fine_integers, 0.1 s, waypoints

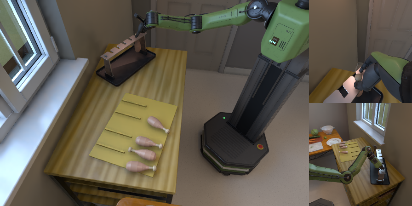R 443 -692 183, 33 -41 -85, -78 -63 0, 20, tips 15 22 125, 15 71 126, 6 43 74, -10 40 66. Base. Camera 1119 310 913, -41 -51 -76, -78 62 1
44320,-69250,18319,25426,-12167,7215,1982,1548,2237,12455,1504,7107,12582,614,4331,7368,-979,4033,6573,0,0,0

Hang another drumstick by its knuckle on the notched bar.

44280,-69137,19482,25549,-12012,7244,1957,1522,2232,12454,1492,7065,12575,603,4350,7403,-981,4032,6584,6,0,0
